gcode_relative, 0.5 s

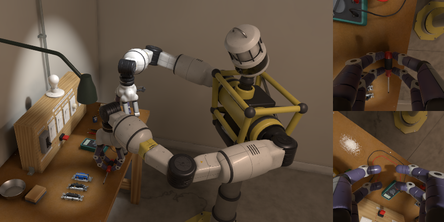R 659 -270 1066, 0 0 -100, -17 98 0, 40, tips 29 -33 210, 29 33 211, -29 33 211, -29 -33 211. L 787 -2 954, 0 0 -100, -93 37 0, 22, tips 30 23 234, 29 -25 234, -29 -23 234, -29 23 233. Camera 936 1361 2171, -26 -81 -53, -96 26 8

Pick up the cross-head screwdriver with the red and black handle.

T1 G91 G1 X0.0 Y-0.1 Z0.0 A0.0 B0.0 C0.0 S40.8
T2 G91 G1 X-27.5 Y-42.0 Z-17.5 A0.1 B-0.3 C-11.0 S7.0
